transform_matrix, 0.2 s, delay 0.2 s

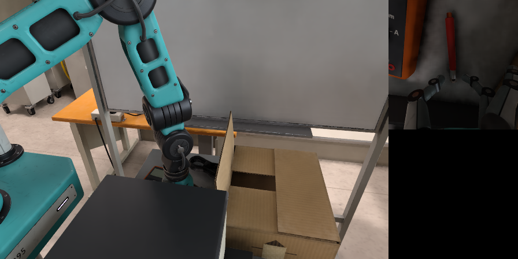R 347 249 725, 0 0 -100, 97 25 0, 29, tips 0 -23 121, 19 86 108, 0 21 123, -19 86 108. Camera 509 -192 1270, -21 82 -53, 97 23 -4
matrix: -0.252 0.968 0.004 0.347 0.968 0.252 0.000 0.249 -0.001 0.004 -1.000 0.725; gripper: 0.029; thumb: 0.000 -0.023 0.121; index: 0.019 0.086 0.108; middle: 0.000 0.021 0.123; ring: -0.019 0.086 0.108

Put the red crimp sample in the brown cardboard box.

matrix: -0.252 0.968 0.004 0.349 0.968 0.252 0.000 0.242 -0.001 0.004 -1.000 0.718; index: 0.019 0.087 0.108; ring: -0.019 0.087 0.108
